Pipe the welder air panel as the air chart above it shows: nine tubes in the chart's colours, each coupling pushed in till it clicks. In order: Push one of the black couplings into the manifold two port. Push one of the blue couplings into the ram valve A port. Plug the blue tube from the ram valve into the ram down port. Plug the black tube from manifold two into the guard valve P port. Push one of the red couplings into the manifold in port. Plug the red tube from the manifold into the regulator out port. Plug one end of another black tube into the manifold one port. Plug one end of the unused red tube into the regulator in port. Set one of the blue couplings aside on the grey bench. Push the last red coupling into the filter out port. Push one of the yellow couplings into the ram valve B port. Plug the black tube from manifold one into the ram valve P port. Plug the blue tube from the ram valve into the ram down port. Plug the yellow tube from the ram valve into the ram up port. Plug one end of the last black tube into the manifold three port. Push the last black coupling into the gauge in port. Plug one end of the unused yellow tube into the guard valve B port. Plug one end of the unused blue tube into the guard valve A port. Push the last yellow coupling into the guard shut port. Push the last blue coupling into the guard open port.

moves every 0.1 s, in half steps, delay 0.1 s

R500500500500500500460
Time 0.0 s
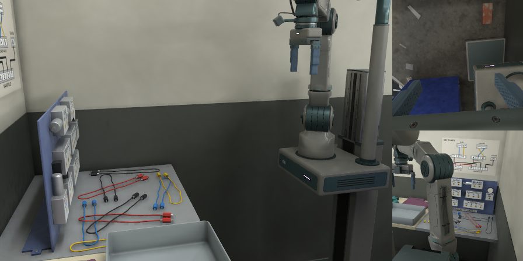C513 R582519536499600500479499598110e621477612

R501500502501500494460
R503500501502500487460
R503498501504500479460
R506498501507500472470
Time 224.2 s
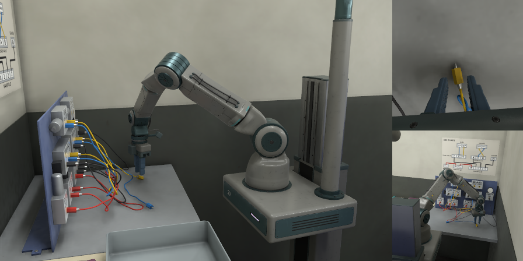C513 R441628610497600498559500419028e481518550

R500516500
R500504500
hold
hold
R500500500500500500472
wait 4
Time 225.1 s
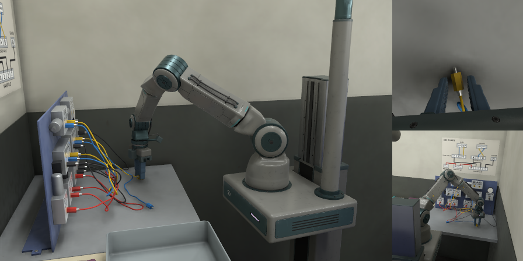C513 R441631610496600498559500420028e480520551

hold
hold
hold
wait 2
R500496500
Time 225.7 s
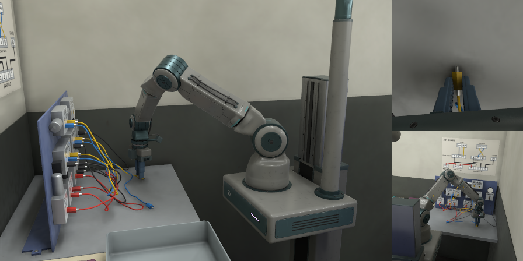C513 R441631610496600498559500420013e480520551

R504474502
R509448504
R514422503
R513408499e534454479
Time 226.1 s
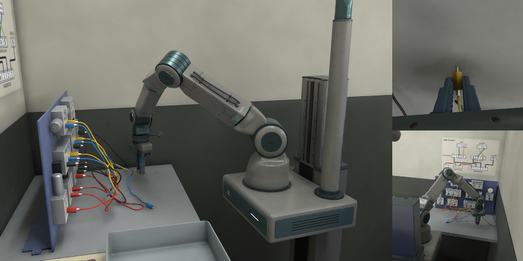C513 R442624611496600498559501420013e482517550

R512400497e537454477
R511400491e538456479
R507400489499498498500
R502402485499490498500
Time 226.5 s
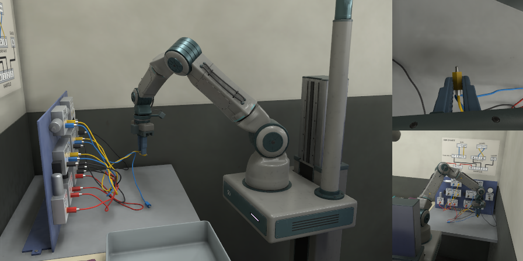C513 R445602609496600498559500419013e490506546

R490412480502470496500
R476426477507448493500
R466446476509434492500
R463462478510430494500
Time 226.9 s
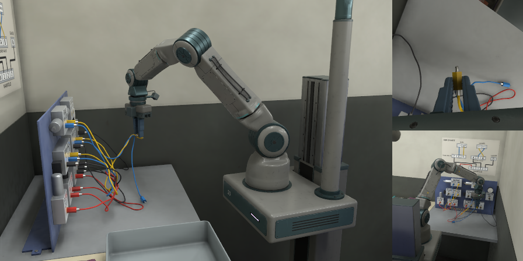C513 R442585605500600501579500439013e497499542

R463468478511428495500
R463470478512428497500
R463470478512428497500
R461470479512430500500
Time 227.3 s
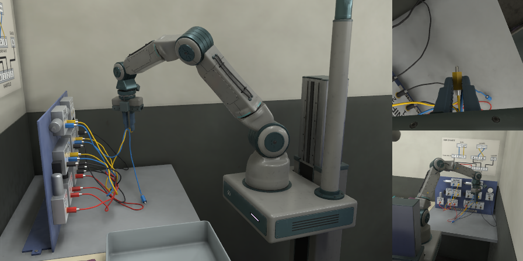C513 R434578601501600510599500488013e499498541

R461470479513430502500
R463470478512428504500
R463470478512428504500
R463468478511428507500
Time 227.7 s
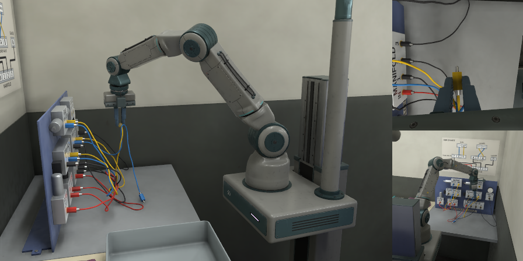C513 R426571596492598517592500540013e502496540

R463468478510428508500
R463468478508428509500
R461470479506428510500
R460470478507428512500
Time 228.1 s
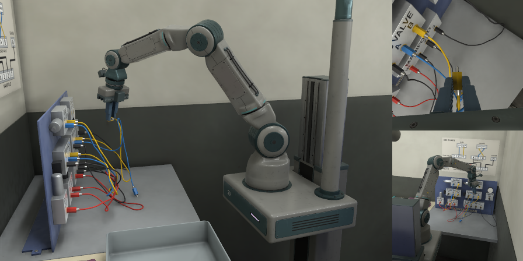C513 R418565592478596516558500582013e507492542

R462468476506428513500
R462468476503428512500
R461470479501428513500
R459476479498432513500
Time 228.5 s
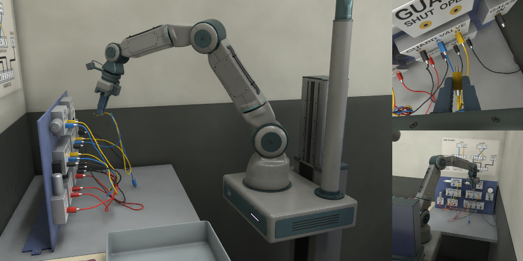C513 R409558587464593503508500600013e509491548

R454490479498452508500e469522522
R455506483499476506500
R468510487499490503500
hold
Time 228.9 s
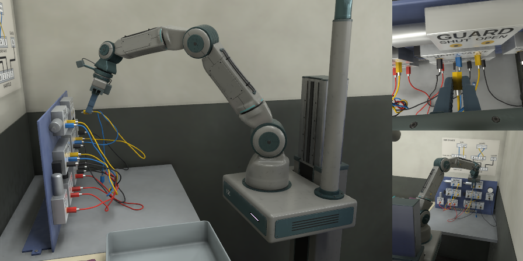C513 R400557583460591491478500598013e504495553

R501498502
hold
hold
hold
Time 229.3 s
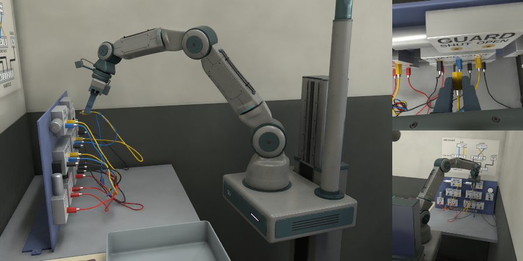C513 R399557583459591491478500597013e503495553

hold
hold
hold
hold
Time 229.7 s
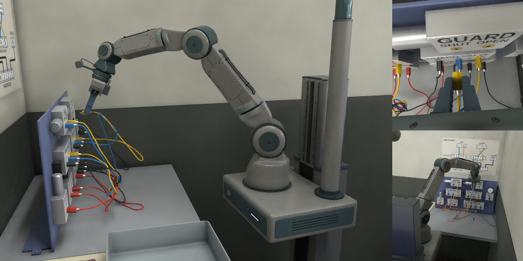C513 R400557583460591491478500597013e503495553

hold
hold
hold
hold
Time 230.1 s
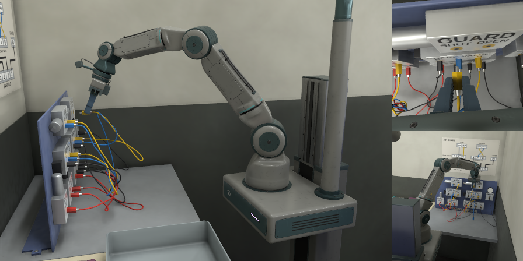C513 R400557583460591491478500597013e503495553

hold
hold
hold
hold
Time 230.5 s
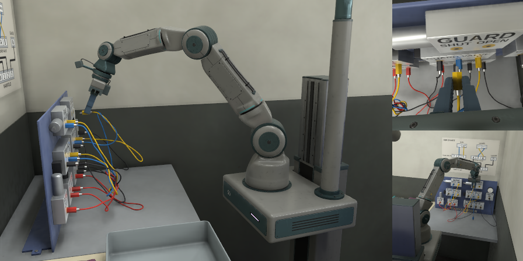C513 R400557583460591491478500597013e503495553

hold
hold
hold
hold
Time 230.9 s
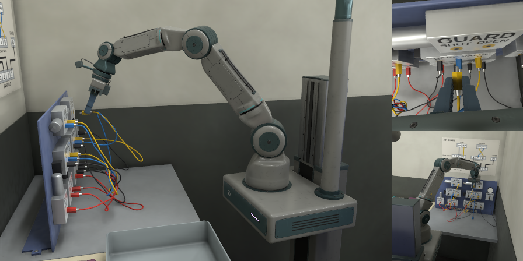C513 R400557583460591491478500597013e503495553

hold
hold
hold
hold
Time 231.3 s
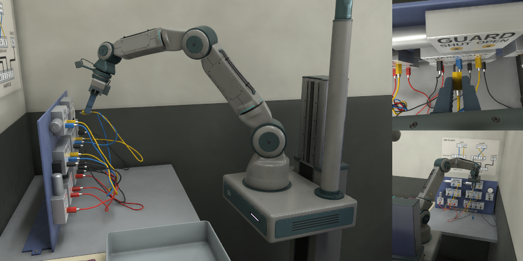C513 R400557583460591491478500597013e503495553

hold
hold
hold
hold
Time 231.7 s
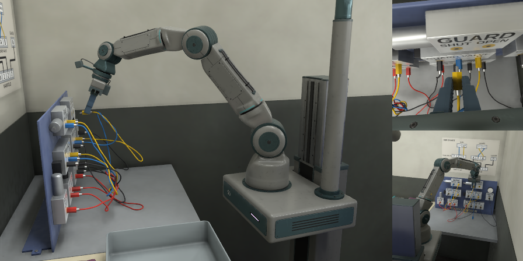C513 R400557583460591491478500597013e503495553

hold
R485502498499496503500
R469504496499494506500
R465504496
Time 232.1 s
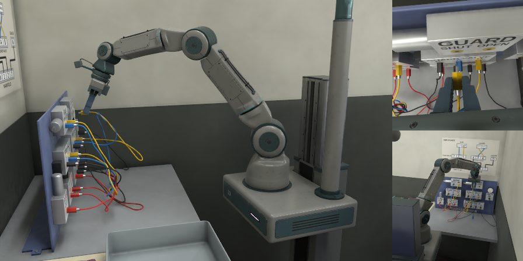C513 R398557583459590490476500597013e503496554

R471502495
R477500493
R477500493
R474500492
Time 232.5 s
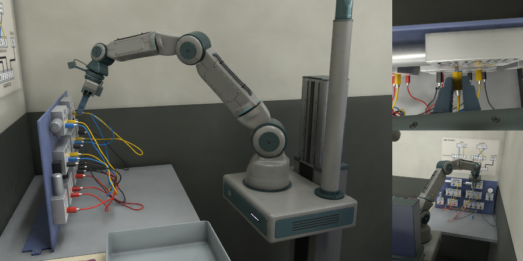C513 R392557582458590489475500597013e498500555

R471500492
R472502493
R483502496
R491502496
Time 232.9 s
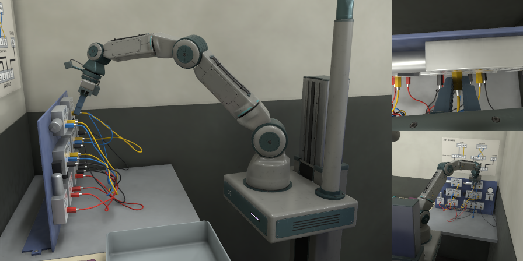C513 R390557581460591489475501597013e495503555

R499502498
R502500499
R506500501
hold
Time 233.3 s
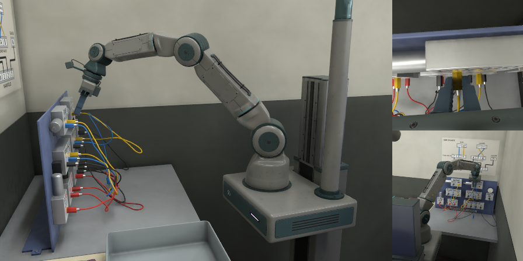C513 R390557581458590490476500597013e496501555

hold
hold
hold
R504500500499498498513
hold
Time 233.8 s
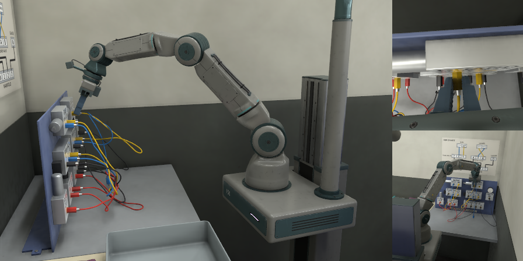C513 R390557581457590489476500597013e497501555

hold
hold
R502496499
R511476503
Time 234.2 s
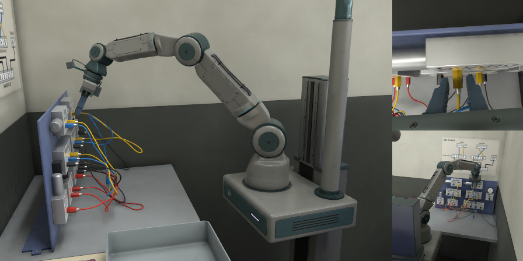C513 R391558582458590489475500597026e497501555

R525454506502502499500
R548440513501514494500
R566444516502528487500
R580468519502548477500
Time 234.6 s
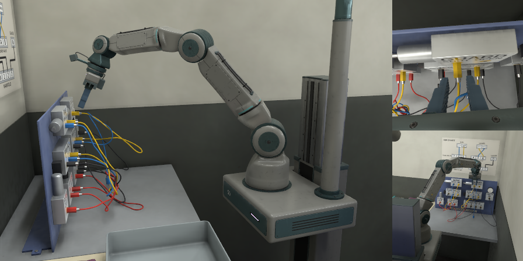C513 R396549583459591491479500598026e501497554

R591498521503564470500
R595516521498572466500
R596520523493574466500
R595520524489574467500
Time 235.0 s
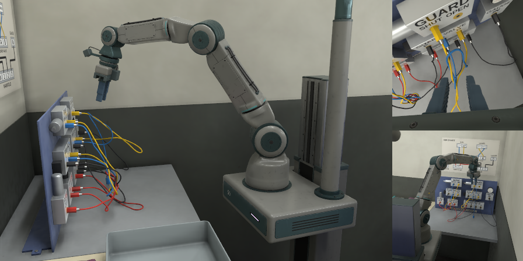C513 R415547587476597505521500598026e509491548

R593522520484574467500
R587524519479574470500
R578530520477574474500
R569538521473574479500
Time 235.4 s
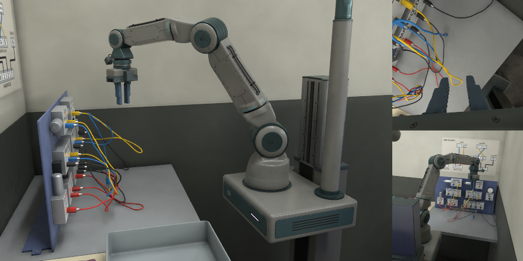C513 R435551591500600500569500572026e510490547

R558546518470574481500
R548552517468574487500
R537558515468574489500
R527566514466572495500e487512525
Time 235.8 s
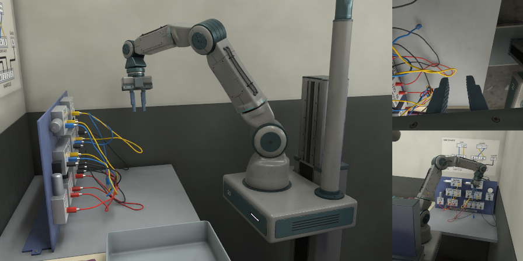C513 R447560595506597476597500525026e509491552

R514574515467572499500
R501582513468572506500
R494588513469574510500
R488592512471574513500
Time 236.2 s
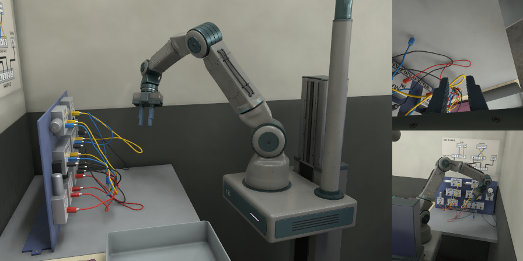C513 R451576598488588454596499472026e506494558

R484594512474574519500
R477594509477572524500
R468590506480572524500
R452582499484568524500e472528515
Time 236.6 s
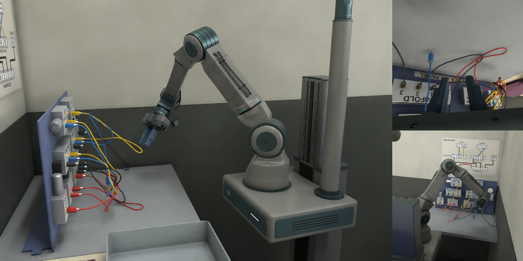C513 R447596600451574454568499426026e504497565

R442570494489560523500e463532504
R444554490494546520500
R453538489498534515500
R473520491499518510500
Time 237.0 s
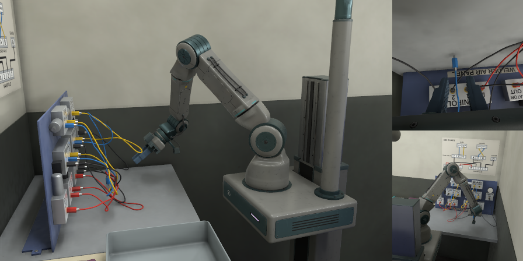C513 R436611599424560475530498405026e497504567

R490504495500506504500
hold
hold
R479514492
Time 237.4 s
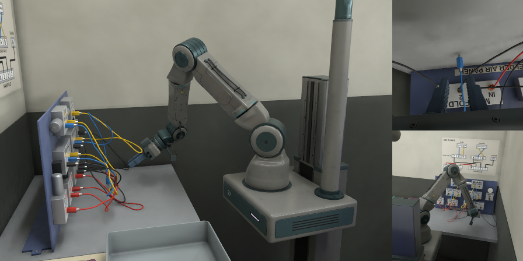C513 R433613598419556481522499402026e495505567

R456528485501502502500
R440538478502502503500
R437538478502502503500
R442536482
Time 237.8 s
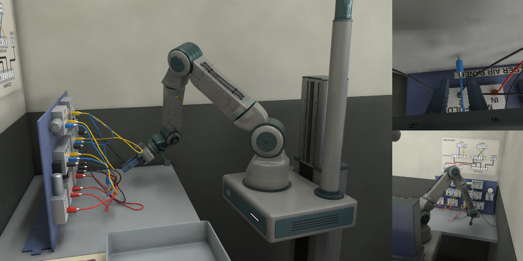C513 R425618596419555482521500402026e490510566

R451532486501502502500
R460526489
R470520493
R482512497
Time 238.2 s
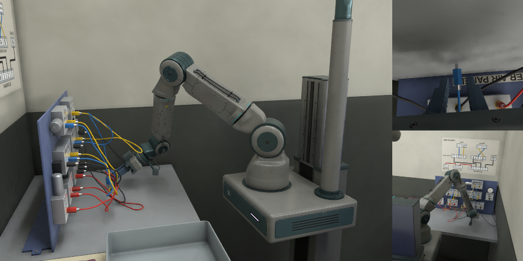C513 R414625593418554483520501402026e484518564

hold
hold
hold
R500500500500500500474
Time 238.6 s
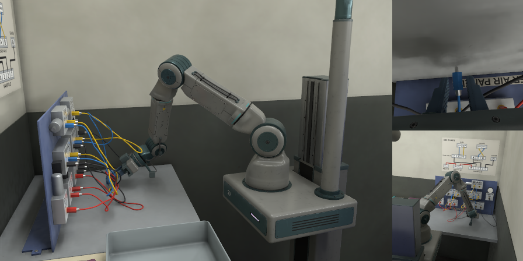C513 R411627592418554484520501402026e482519564

hold
hold
hold
hold
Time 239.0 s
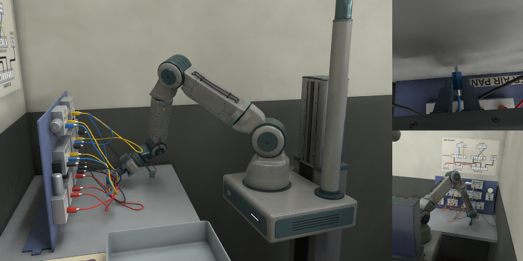C513 R411627592418554484520501402013e482519564

hold
R504496502
R523484507
R543470513
R564456519
R576448524
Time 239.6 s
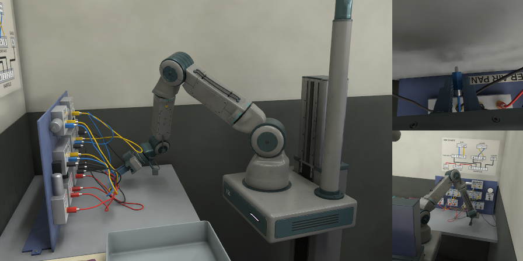C513 R416624594418554484520501402013e485516564

R579442524499496498500
R577436525501488494500e555448506
R566428523504470488500
R555420520506452480500
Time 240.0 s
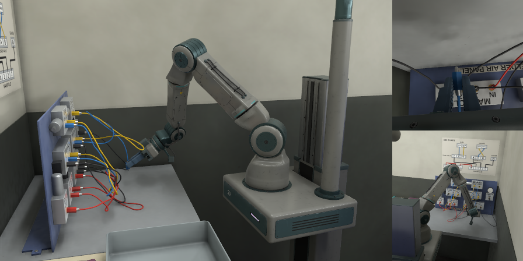C513 R432612599419556481523501403013e496505566

R538418519512438474500
R527420516517432471500
R519424516523428472500
R517426516526428474500
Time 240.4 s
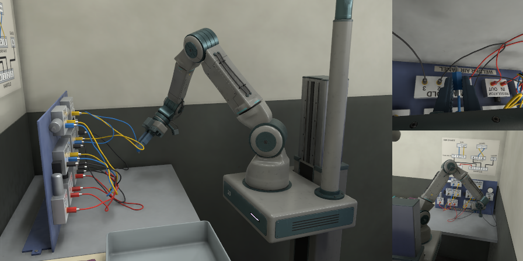C513 R442595602443570458560501420013e505498566

R513428513530428479500e483508487
R506430510530428484500
R498434508532428487500
R490438506534428491500
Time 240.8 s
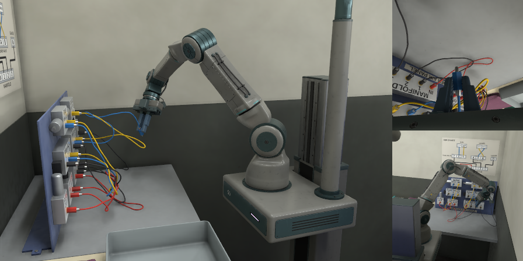C513 R445579606479586454592502461013e502498564

R483442503535428495500
R475446501535428500500
R467450499534430505500
R460454496532430511500
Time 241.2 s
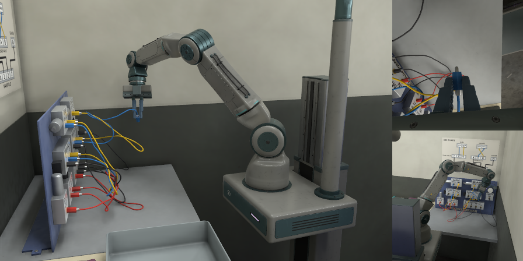C513 R442567607503596473599501514013e500499560

R455456495531430516500
R452458494530430519500
R449462494528430523500
R444466490523430526500
